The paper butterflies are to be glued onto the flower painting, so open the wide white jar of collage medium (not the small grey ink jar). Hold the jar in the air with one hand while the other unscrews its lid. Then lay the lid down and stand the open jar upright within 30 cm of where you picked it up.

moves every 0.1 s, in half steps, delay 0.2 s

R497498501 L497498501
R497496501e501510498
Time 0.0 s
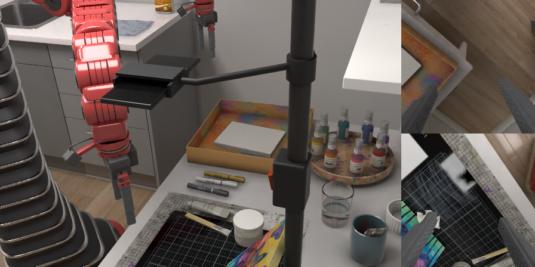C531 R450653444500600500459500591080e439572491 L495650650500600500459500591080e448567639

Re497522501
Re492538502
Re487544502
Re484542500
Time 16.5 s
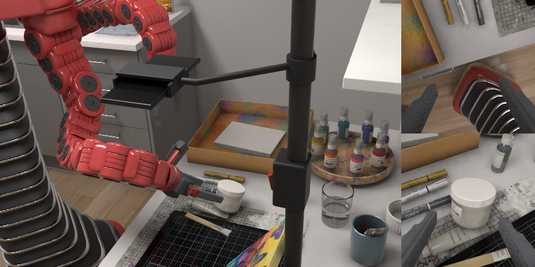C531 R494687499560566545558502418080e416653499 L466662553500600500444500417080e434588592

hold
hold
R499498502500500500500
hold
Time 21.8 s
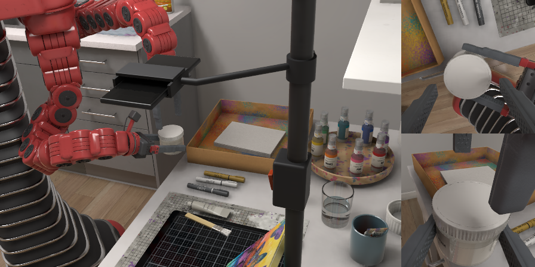C531 R469683556575538555559500419070e374675533 L466664553500600500444500417080e435594592

L496532502
L495524501
L497514501
hold
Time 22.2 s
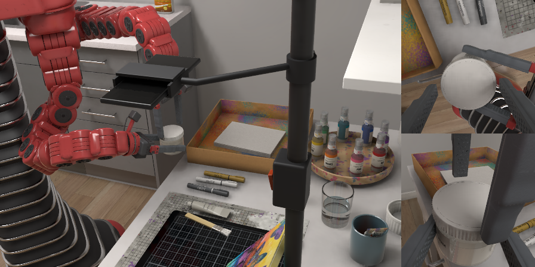C531 R469683556575538555559500419070e374675533 L466671553500600500444500417080e435599592

hold
L497498501498500499460
L497498501498500499460
L497498501500500500460
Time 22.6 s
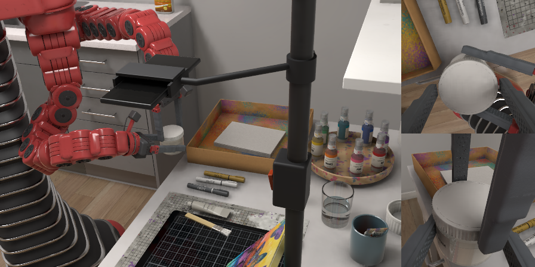C531 R469683556575538555559500419070e374675533 L466673553500600500444500417080e435600592

L497496501500500500460
L497496501500498500490
L497496501500486500490
L497498501500468500490
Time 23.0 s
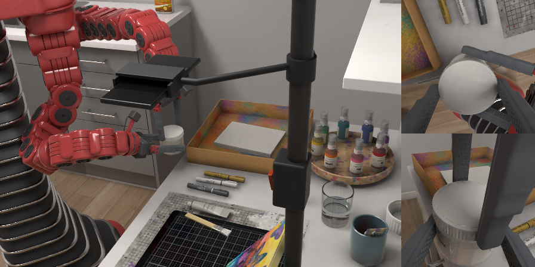C531 R469683556575538555559500419070e374675533 L466673553500600500444500417073e435600592

L499496502500438500500
L497498501500412500500
L497496501500396500500
L496496502500390500500e500496500
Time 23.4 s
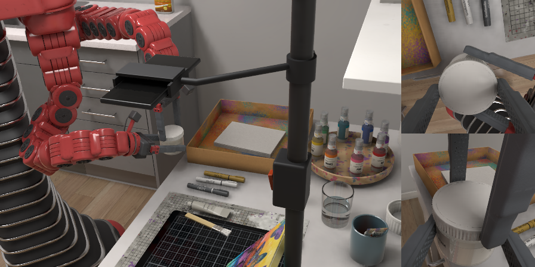C531 R469683556574538555560500420070e374675532 L466673553500600500462500408073e435599592

L496496502500390500500
L497496501498392499500e500498500
L497496501500394500500e502510501
L497496501500388500500
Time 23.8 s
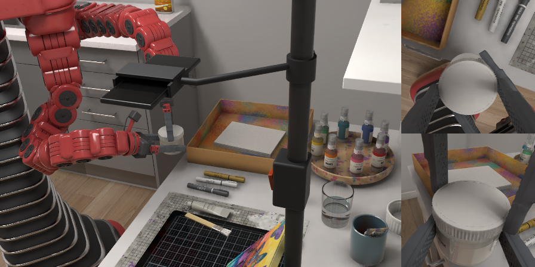C531 R469683556575538555559500419070e374675533 L466673553500600500522500402073e435597592

L497496501500376500500
L497496501500374500500e501502498
L496496502498380499500e501510505
L497496501498388499500
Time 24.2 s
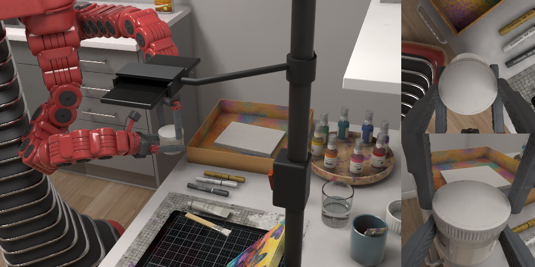C531 R469683556575538555559500419070e374675533 L466673553500600500577500436073e435597591

L496496502498390499500
L497496501500392500500e500498500
L497496501500388500500e501502498
L499496502500382500500
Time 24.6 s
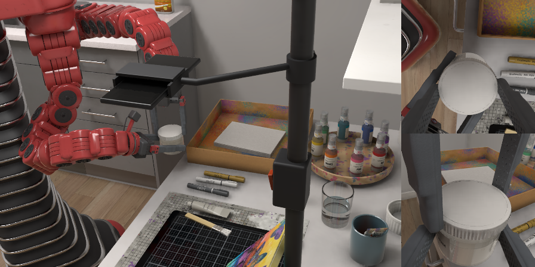C531 R469683556575537555559499419070e374675533 L466672553500600500600500495073e435597592

L499496502500378500500e501498503
L496494502498380499500e501502503
L496494502498384499500
R497498501 L497494501498390499500e501506503
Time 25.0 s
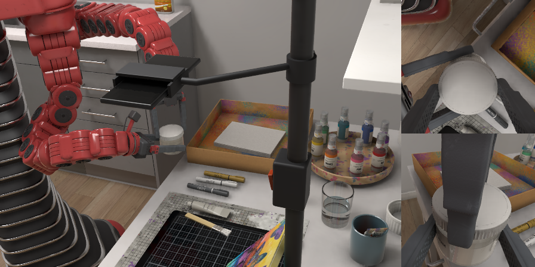C531 R469683556575537555559500419070e374675533 L466672553500600500582500557073e435597592

L497494501500392500500e502510501
L497494501500394500500
R499498502502500501500 L497494501500394500500
L496494502500394500500e500494500
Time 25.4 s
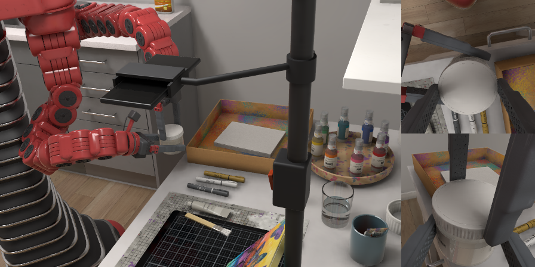C531 R469682556575537555559499419070e374675533 L466672553500600500532500595073e435598592

L496494502498392499500e501504503
L497492501498382499500
L497492501498374499500e500496500
L496492500500376500500e500502500
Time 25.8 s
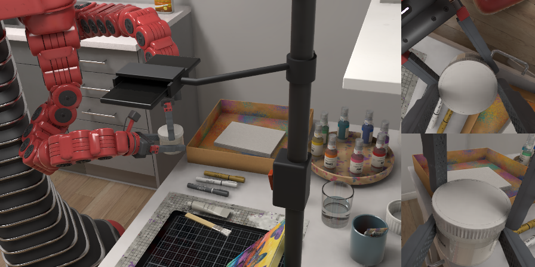C531 R469682556575537555559500419070e374675533 L466672553500600500472500596073e435597592

R497500501 L496492500498384499500e501506498
L497494501498392499500
L497492501498398499500e501502503
L496494502500406500500e502512501
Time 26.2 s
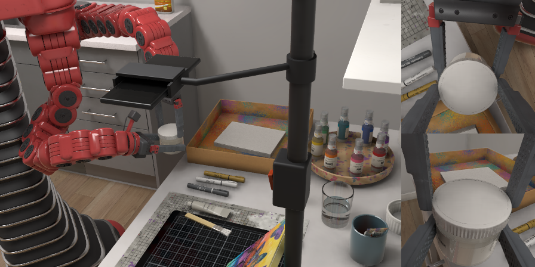C531 R469682556575537555559500419070e374675533 L466672553500600500418500557073e435597592

L496496502500422500500
L499496502500442500500
L500496500498464499500
hold
